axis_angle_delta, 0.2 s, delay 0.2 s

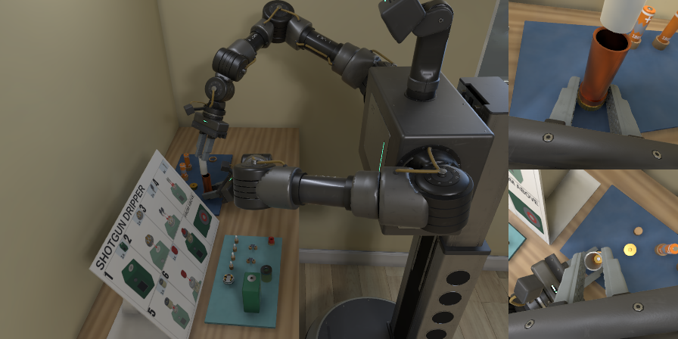R 607 -173 173, 31 36 -88, 76 -65 0, 21. L 599 -171 28, 84 -28 -47, -32 -95 -1, 33. Base. Camera 363 850 854, 7 -81 -58, -100 -5 -4

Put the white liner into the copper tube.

right position: -0.4 0.1 -0.5; rotation: 0.00 0.00 1.00 5.0; gripper: 1.8
left position: 0.0 0.0 0.0; rotation: -0.68 0.74 -0.01 0.1; gripper: 2.9
base: 0.0 0.0 0.0
